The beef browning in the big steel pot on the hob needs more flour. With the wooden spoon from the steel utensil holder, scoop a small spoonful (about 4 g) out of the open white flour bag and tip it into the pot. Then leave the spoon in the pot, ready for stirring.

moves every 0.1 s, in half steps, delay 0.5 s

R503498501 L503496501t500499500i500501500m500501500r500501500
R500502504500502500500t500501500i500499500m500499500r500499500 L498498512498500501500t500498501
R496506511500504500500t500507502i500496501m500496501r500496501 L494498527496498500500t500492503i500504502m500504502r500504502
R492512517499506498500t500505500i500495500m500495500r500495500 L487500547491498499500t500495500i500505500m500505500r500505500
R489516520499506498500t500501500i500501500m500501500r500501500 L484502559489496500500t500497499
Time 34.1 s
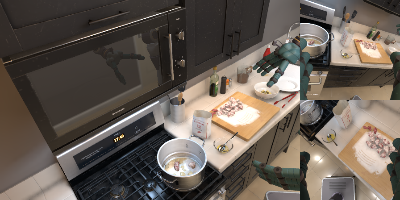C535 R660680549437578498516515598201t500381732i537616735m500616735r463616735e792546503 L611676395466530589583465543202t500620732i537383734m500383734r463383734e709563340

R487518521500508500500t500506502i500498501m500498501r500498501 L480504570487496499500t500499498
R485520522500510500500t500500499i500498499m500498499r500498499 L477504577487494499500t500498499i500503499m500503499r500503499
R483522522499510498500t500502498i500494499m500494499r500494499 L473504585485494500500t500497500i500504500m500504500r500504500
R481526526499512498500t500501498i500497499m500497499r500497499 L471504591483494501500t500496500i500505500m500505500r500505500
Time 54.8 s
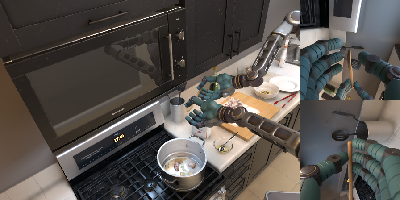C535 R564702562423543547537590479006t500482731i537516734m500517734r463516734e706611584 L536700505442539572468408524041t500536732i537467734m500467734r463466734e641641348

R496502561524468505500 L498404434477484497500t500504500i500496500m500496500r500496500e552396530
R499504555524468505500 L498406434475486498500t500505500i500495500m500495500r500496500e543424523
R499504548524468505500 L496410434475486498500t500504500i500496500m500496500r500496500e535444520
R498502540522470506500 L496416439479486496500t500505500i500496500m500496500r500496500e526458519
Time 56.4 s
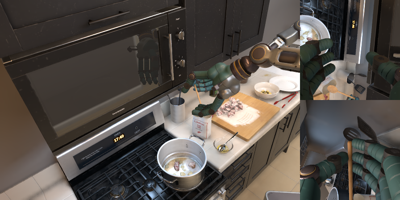C535 R559706590402520503519586547006t500482731i537516734m500517734r463516734e739632606 L533645459430567527451429551082t500557732i537446734m500446734r463446735e670581354

hold
hold
hold
R503494497
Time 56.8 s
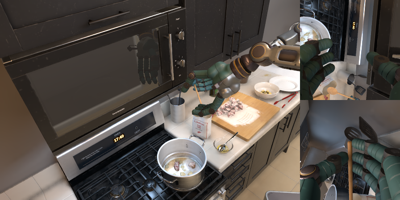C535 R559706591402518500516585550006t500482731i537516734m500517734r463516734e742637607 L533645459430567525451429551083t500557732i537445734m500446734r463445735e671581355

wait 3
R500496496498502505500
R499494492500504511500
R502492484507504512500
R502486475515504511500
R505482465524502509500
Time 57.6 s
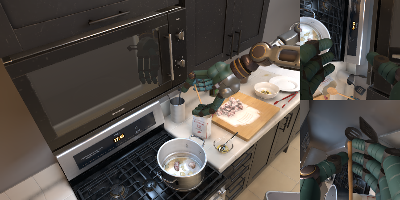C535 R559706591402518500516585549006t500482731i537516734m500517734r463516734e742636607 L533645459430567525451429551083t500557732i537445734m500446734r463445735e671581355

R505482461527500506500
R505484456530498504500 L502496495
R504486455530498504500
R506490452529500503500
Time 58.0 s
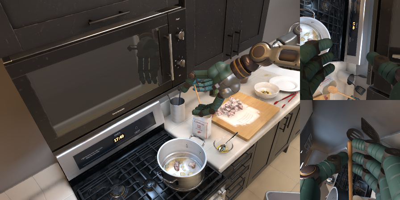C535 R558705589401512503512585552006t500482731i537516734m500517734r463516734e740640608 L533645459430567525451429551083t500557732i537445734m500446734r463445735e671581355

R506490452529500503500
R507494449529498503500
R508498447530498504500
R507498445530498504500
